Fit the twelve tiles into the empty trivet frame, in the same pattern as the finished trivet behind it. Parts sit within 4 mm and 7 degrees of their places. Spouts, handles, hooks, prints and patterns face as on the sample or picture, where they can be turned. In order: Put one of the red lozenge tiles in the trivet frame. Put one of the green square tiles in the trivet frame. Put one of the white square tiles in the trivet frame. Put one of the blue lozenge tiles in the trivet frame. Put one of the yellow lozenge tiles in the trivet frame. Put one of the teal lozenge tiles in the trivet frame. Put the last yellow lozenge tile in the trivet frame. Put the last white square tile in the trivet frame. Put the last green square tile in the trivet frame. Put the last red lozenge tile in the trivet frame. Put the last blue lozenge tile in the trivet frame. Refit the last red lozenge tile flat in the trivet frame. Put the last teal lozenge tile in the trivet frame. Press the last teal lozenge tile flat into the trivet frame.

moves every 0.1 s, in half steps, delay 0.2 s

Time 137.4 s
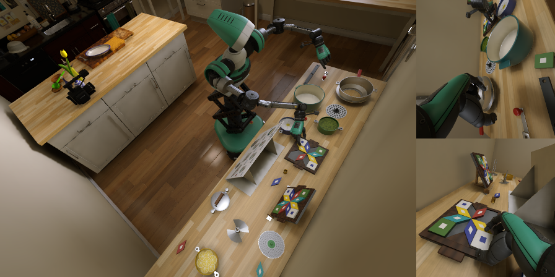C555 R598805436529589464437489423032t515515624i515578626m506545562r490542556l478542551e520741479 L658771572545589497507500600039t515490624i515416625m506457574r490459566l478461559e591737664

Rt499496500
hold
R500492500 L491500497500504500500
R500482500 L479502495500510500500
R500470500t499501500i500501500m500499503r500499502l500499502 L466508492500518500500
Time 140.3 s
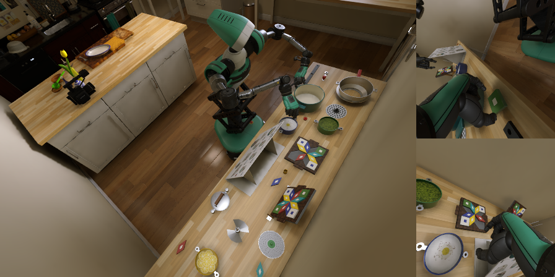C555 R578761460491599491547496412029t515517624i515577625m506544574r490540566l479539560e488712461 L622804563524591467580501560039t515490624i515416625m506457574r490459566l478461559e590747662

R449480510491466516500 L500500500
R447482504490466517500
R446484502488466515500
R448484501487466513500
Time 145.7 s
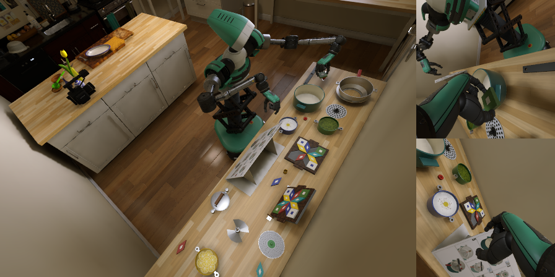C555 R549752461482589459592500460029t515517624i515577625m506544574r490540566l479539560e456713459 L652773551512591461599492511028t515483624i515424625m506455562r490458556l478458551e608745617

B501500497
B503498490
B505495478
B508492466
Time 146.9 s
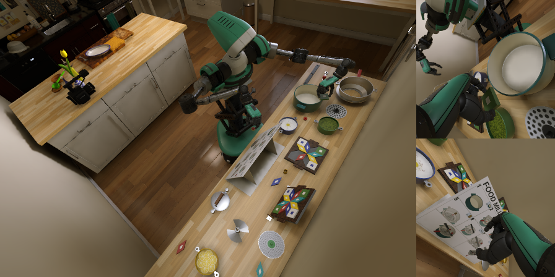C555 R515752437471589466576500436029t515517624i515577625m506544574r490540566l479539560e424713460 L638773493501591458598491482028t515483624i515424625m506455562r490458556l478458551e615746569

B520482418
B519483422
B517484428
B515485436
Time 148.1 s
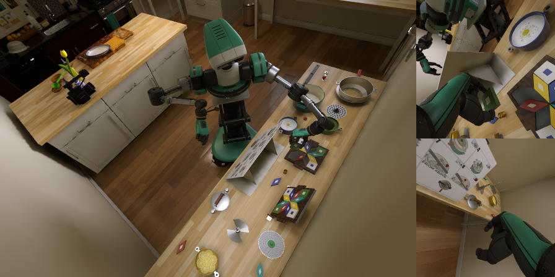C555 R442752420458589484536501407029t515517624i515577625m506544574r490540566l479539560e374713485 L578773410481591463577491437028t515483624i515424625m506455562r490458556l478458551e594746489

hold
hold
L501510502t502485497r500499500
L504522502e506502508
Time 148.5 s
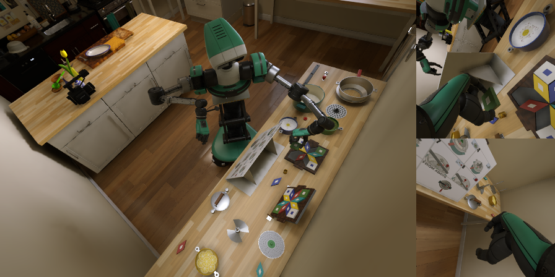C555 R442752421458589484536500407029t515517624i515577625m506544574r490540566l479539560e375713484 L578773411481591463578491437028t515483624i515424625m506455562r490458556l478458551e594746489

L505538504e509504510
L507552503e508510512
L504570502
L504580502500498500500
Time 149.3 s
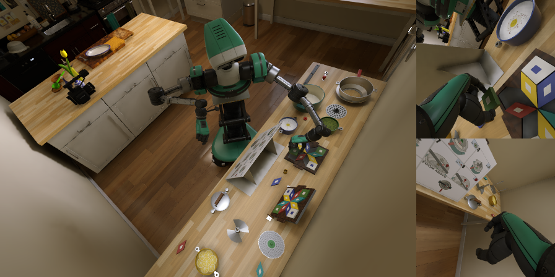C555 R442752420458589484536500407029t515517624i515577625m506544574r490540566l479539560e375713484 L579793411481591463578491438028t516483624i515424625m506455562r490457556l478458551e595751492

L498520501
L500506500
hold
hold
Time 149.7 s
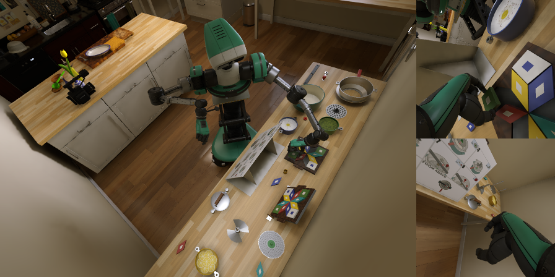C555 R442752420458589484536500407029t515517624i515577625m506544574r490540566l479539560e375713484 L579802412481591463578491438028t516483624i515424625m506455562r490457556l478458551e593754492

hold
Lt500485498
L498502501
L498508504497502499500
L498512504497504499500
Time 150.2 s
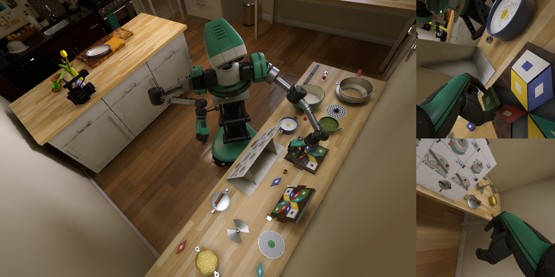C555 R442752420458589484536500407029t515517624i515577625m506544574r490540566l479539560e375713484 L579802412481591463578491438028t516483624i515424625m506455562r490457556l478458551e593754492

L499512503
L500510500
L500508500
L500506500
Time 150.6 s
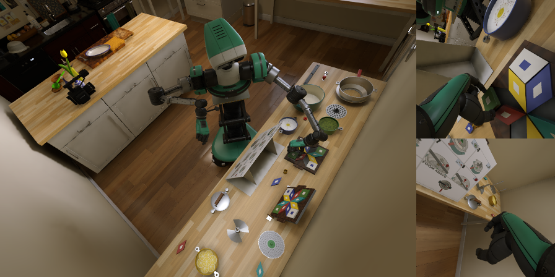C555 R442752420458589484536500407029t515517624i515577625m506544574r490540566l479539560e375713484 L579804412480590462577490437028t515483624i515424625m506455562r490457556l478458551e593755493

hold
Lt500492499i501507499
Lt500501500i500501500
L502500499i500499500
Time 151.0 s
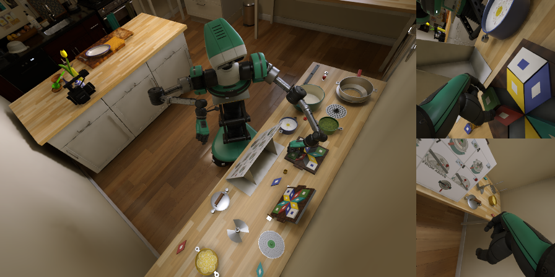C555 R442752420458589484536500407029t515517624i515577625m506544574r490540566l479539560e375713484 L579805412480590462577490437028t515483624i515424625m506455562r490457556l478458551e593756493

Lt500501500i500499500
Lt500501500i500498500
Lt500503500i500497500
Lt500504500i500495500
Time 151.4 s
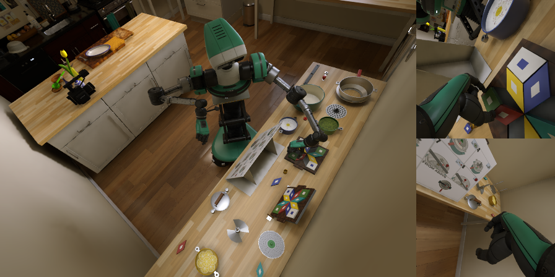C555 R442752420458589484536500407029t515517624i515577625m506544574r490540566l479539560e375713484 L579805412480590462577490437031t515485624i515423625m506455562r490457556l478458551e593756492

Li500495500
Li500495500
hold
L498494501
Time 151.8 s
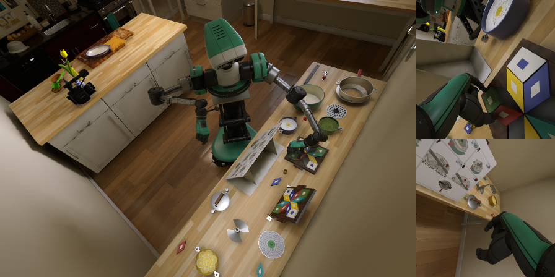C555 R442752420458589484536500407029t515517624i515577625m506544574r490540566l479539560e375713484 L579805412480590462577490437037t515488624i515419625m506455562r490457556l478458551e593756492

L498486501
L500476500i500501500m500501503r500501502l500501501
L500468500m500501506r500500504l501502505
L500460500t500497500i500505500m500502511r500503509l501502509
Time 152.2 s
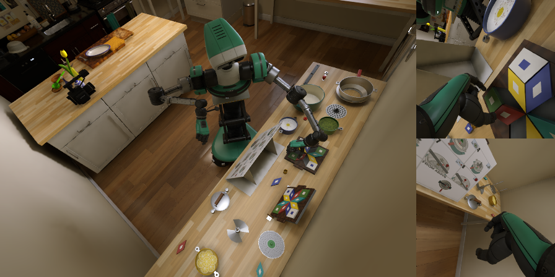C555 R442752420458589484536500407029t515517624i515577625m506544574r490540566l479539560e375713484 L579804412480590462577490437038t515489624i515416625m506455562r490457556l478458551e593755493

L500452500t500495500m500501508r500502507l501501507
L501440502501500502500t500499500i500502500m500500505r500501505
L501428502t500498500i500503500
L500412500502502503500t500493499i501509499m500500499r500500499l500500499e504462492
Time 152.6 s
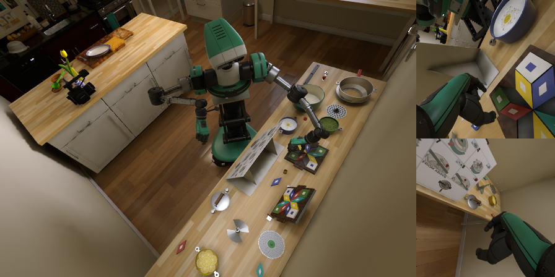C555 R442752420458589484536500407029t515517624i515577625m506544574r490540566l479539560e375713484 L579795412480590462577490437032t515486624i515421625m506457573r490460565l479461559e594753492

L498402501t500498500i500502500m500500501r500501500l500500501
L500394500502500503500t500501500i500497500m500500501r500500501l500500501
L498394501502500503500r500500501e499448484
L500392500501502504500e500434486
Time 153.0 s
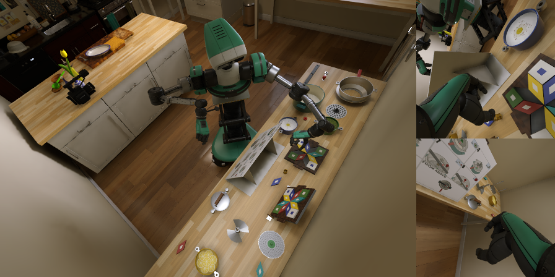C555 R442752420458589484536500407029t515517624i515577625m506544574r490540566l479539560e375713484 L579777412479591463577492436026t515482624i515425625m506457574r490460565l478461559e595746491

L501392502t500501500e499428484
L500394500502500503500e490424482
L497394499502500503500e487410485
L500434500502500503500e493428497
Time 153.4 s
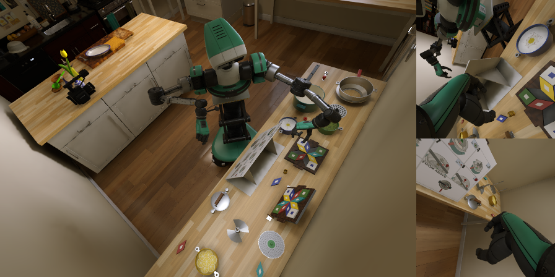C555 R442752420458589484536500407029t515517624i515577625m506544574r490540566l479539560e375713484 L579755412476590464576494436031t515485624i515421625m506456574r490460566l478461560e595734488

L500506500e507480510
L503574501502500503500e516528513
L504600499501502504500
L503598498501502504500
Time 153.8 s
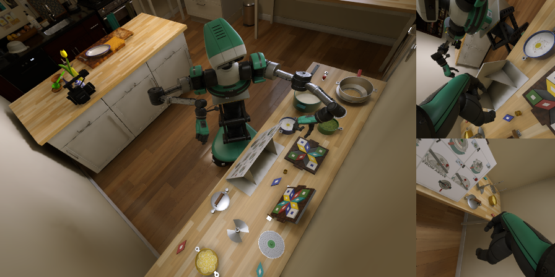C555 R442752421458589484536500407029t515517624i515577625m506544574r490540566l479539560e375713484 L579748412475591466577497436031t515485624i515421625m506456574r490460566l478461560e594722487

L500586500
L498568501501500502500
L498552501
L500534500
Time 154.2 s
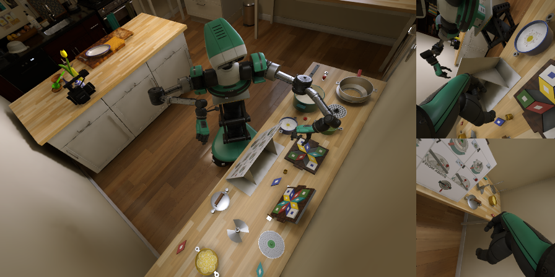C555 R442752420458589484536500407029t515517624i515577625m506544574r490540566l479539560e375713484 L579767412472590466576499435031t515485624i515421625m506456574r490460566l478461560e596731489

L500516500
hold
hold
hold
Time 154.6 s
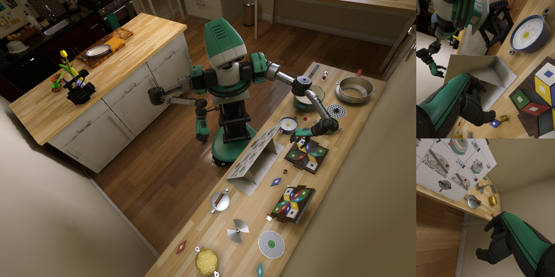C555 R442752420458589484536500407029t515517624i515577625m506544574r490540566l479539560e375713484 L579773412472590467576500435031t515485624i515421625m506456574r490460566l478461560e596734489

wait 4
B501499500
B503497500
B506493500
B510488500
B513484500
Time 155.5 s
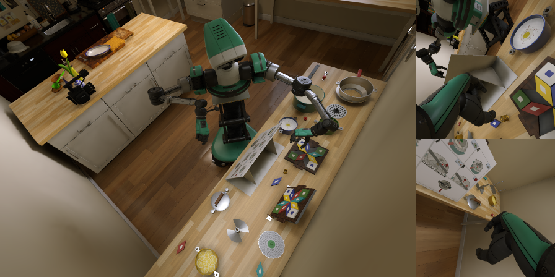C555 R442752420458589484536500407029t515517624i515577625m506544574r490540566l479539560e374713484 L579773411472590467576500435031t515485624i515421625m506456574r490460566l478461560e596734489

B517480500
B520477500
B523473500
B526470500
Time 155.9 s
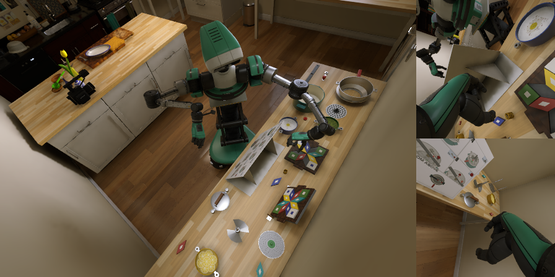C555 R435752413458589484536500407029t515517624i515577625m506544574r490540566l479539560e369713478 L572773405472590467576500435031t515485624i515421625m506456574r490460566l478461560e591734483

B529466500
L497498499 B531464500
B533461499
B536458499
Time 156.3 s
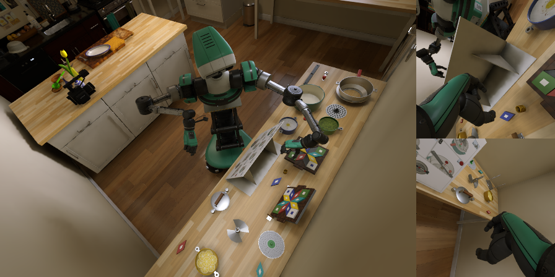C555 R424752401458589484536500407029t515517624i515577625m506544574r490540566l479539560e358713467 L561773392472590467576500435031t515485624i515421625m506456574r490460566l478461560e580734472

B539455500
B540453500
B541452500
B542450500
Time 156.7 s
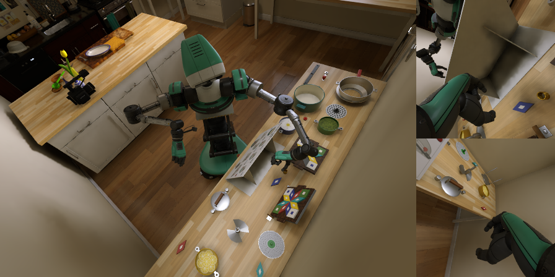C555 R408752384458589484536500407029t515517624i515577625m506544574r490540566l479539560e342713451 L545773376472590467576500435031t515485624i515421625m506456574r490460566l478461560e565734455

B544449500
B544448499
B545448499
B545448500
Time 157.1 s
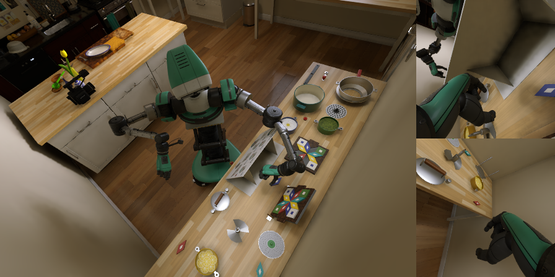C555 R389752365458589484536500407029t515517624i515577625m506544574r490540566l479539560e324713431 L526773356472590467576500435031t515485624i515421625m506456574r490460566l478461560e546734436

B545448500
B544448500
B544449500
B543450500
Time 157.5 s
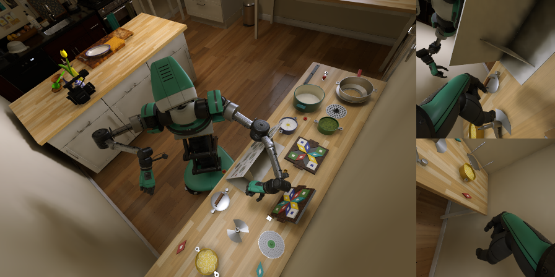C555 R369752344458589484536500407029t515517624i515577625m506544574r490540566l479539560e305713411 L507773335472590467576500435031t515485624i515421625m506456574r490460566l478461560e527734415

B542451500
B540453500
B538455500
B536458499
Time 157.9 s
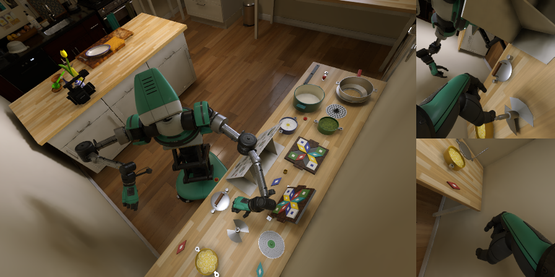C555 R351752324458589484536500407029t515517624i515577625m506544574r490540566l479539560e286713391 L488773315472590467576500435031t515485624i515421625m506456574r490460566l478461560e508734396

B535460499
B532463500
B530465500
B527469500
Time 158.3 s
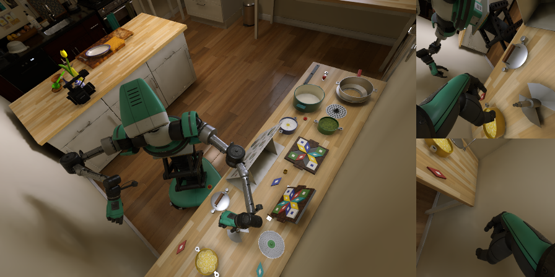C555 R335752308458589484536500407029t515517624i515577625m506544574r490540566l479539560e270713374 L472773299472590467576500435031t515485624i515421625m506456574r490460566l478461560e492734378

B524472500
B520476500
B517480500
B514484500
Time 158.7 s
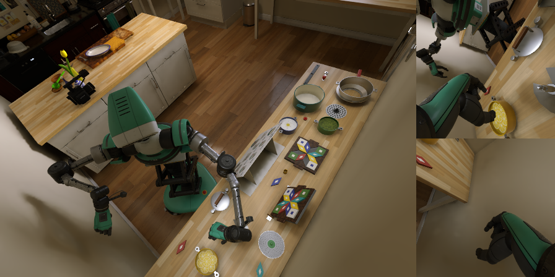C555 R324752296458589484536501407029t515517624i515577625m506544574r490540566l479539560e258713362 L461773287472590467576500435031t515485624i515421625m506456574r490460566l478461560e480734366

B511487500
B507491500
B504496500
hold
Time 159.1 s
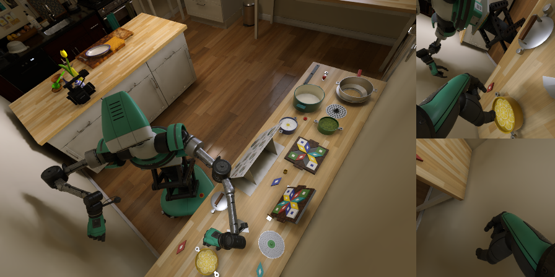C555 R318752290458589484536501407029t515517624i515577625m506544574r490540566l479539560e251713355 L455773281472590467576500435031t515485624i515421625m506456574r490460566l478461560e473734359

hold
hold
hold
hold
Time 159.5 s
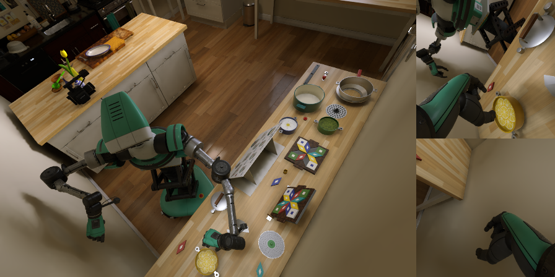C555 R318752290458589484536500407029t515517624i515577625m506544574r490540566l479539560e250713354 L455773280472590467576500435031t515485624i515421625m506456574r490460566l478461560e472734358

L488500501500502500500
L477502501
L458506502500506500500
L443510502500508500500
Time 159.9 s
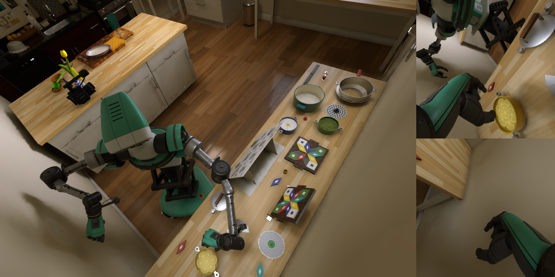C555 R317752290458589484536500407029t515517624i515577625m506544574r490540566l479539560e250713354 L453773280472590467575500434031t515485624i515421625m506456574r490460566l478461560e472734358

L426518501500510500500
L415524502500512500500
L406532503500512500500e487514487
L404538504500512500500e483516485
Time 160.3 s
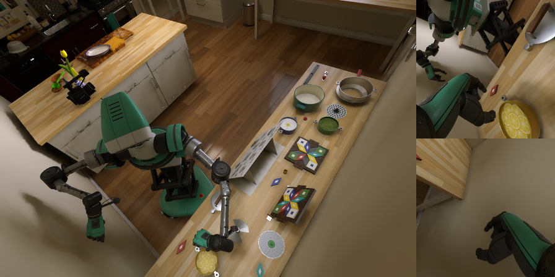C555 R318752290458589484536500407029t515517624i515577625m506544574r490540566l479539560e250713354 L441776281470590469571500430031t515485624i515421625m506456574r490460566l478461560e472737358

L404544504501514502500e477518480
L408552504501514502500
L415558502500514500500
L425564503500512500500
